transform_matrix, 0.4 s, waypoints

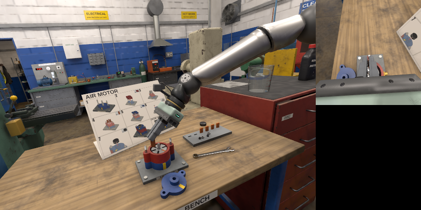R 604 -341 132, 69 16 -71, 23 -97 0, 4. Base. Camera 623 102 377, -11 -95 -29, -98 15 -11
matrix: 0.686 0.230 0.690 0.604 0.162 -0.973 0.162 -0.341 0.709 0.000 -0.705 0.132; gripper: 0.004
base: 0.000 0.000 0.000

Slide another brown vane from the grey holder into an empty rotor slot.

matrix: 0.687 0.219 0.693 0.604 0.155 -0.976 0.154 -0.341 0.710 0.001 -0.704 0.124; gripper: 0.000
